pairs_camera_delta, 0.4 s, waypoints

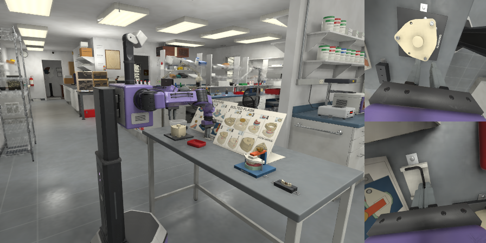R 190 109 1592, -1 98 22, -83 11 -54, 5. L -77 -26 1638, -1 98 22, -85 10 -52, 26. Base. Camera 471, 1 -98 -22

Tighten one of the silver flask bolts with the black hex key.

R: position x=+0 y=-15 z=-3 grip=-5 | L: position x=+0 y=+0 z=+0
